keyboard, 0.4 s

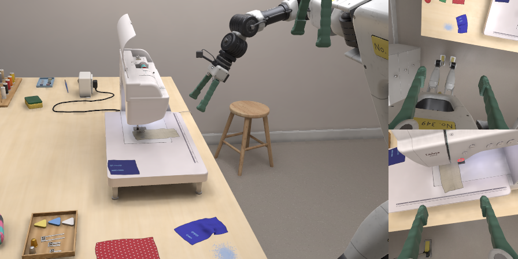R 43 550 1534, -49 87 -10, -20 0 98, 124. L 289 189 1034, 0 100 0, -20 0 98, 124. Camera 1517, 2 40 92, 100 -6 0

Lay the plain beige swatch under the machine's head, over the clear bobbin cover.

esc
